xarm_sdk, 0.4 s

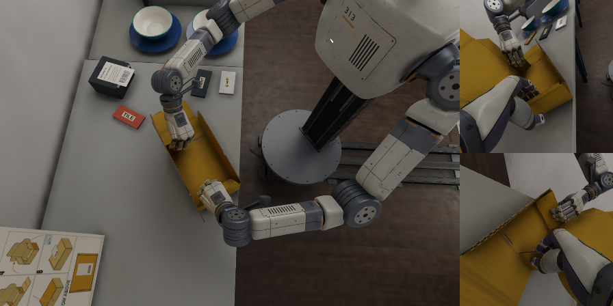R 602 -149 828, 36 2 -93, -6 100 0, 0, tips 15 41 124, 19 54 125, 4 52 125, -13 51 120, -27 50 109. L 593 84 837, 0 -7 -100, 3 100 -7, 39, tips 14 -22 124, 21 -76 125, 4 -76 125, -12 -76 122, -27 -77 109. Base. Camera 661 229 1728, -19 -26 -95, -83 55 1
right.set_servo_cartesian([601.8, -148.6, 827.8, 179.9, 21.4, -176.7])
right.set_gripper_position(0)
right.move_thumb(15.0, 41.3, 124.0)
right.move_index(18.8, 53.6, 124.8)
right.move_middle(3.7, 52.3, 125.1)
right.move_ring(-12.6, 50.5, 120.2)
right.move_little(-27.3, 50.4, 109.1)
left.set_servo_cartesian([592.5, 84.2, 837.1, -175.9, -0.1, 178.2])
left.set_gripper_position(349)
left.move_thumb(14.5, -21.5, 123.9)
left.move_index(21.2, -75.9, 124.7)
left.move_middle(3.9, -76.0, 124.7)
left.move_ring(-12.2, -75.6, 121.6)
left.move_little(-27.5, -77.3, 109.2)
base.move(0.0, 0.0, 0.0)

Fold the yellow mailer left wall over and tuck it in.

right.set_servo_cartesian([601.9, -150.3, 823.2, 179.9, 21.1, -176.9])
right.move_thumb(15.8, 70.0, 110.1)
right.move_index(19.8, 34.4, 115.7)
right.move_middle(4.5, 43.6, 121.0)
right.move_ring(-11.5, 44.5, 117.2)
right.move_little(-27.5, 51.1, 109.0)
left.set_servo_cartesian([593.2, 91.7, 875.2, -176.1, -0.3, 178.2])
left.set_gripper_position(378)
left.move_thumb(14.4, -17.6, 123.9)
left.move_index(21.2, -75.8, 125.7)
left.move_middle(3.9, -76.1, 125.4)
left.move_ring(-12.2, -76.1, 121.6)
left.move_little(-27.2, -77.7, 109.2)
